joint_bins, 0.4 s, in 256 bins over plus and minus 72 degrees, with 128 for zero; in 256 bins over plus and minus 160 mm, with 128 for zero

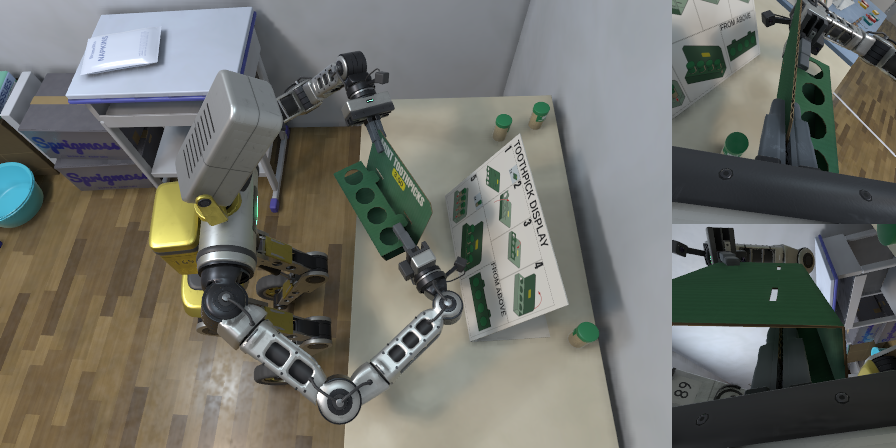R joints 68 42 -68 83 -18 75 4, 431 -55 217, -37 93 0, 1 0 -100, 2. L joints 49 48 -13 117 -74 77 -3, 413 130 292, 25 -88 -41, -90 -36 23, 1. Torso joints 329. Base. Camera 366 -534 1172, -7 47 -88, 99 -6 -11

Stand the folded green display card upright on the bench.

129 127 128 126 128 129 128 1 126 130 130 135 124 125 126 0 128 128 128 128
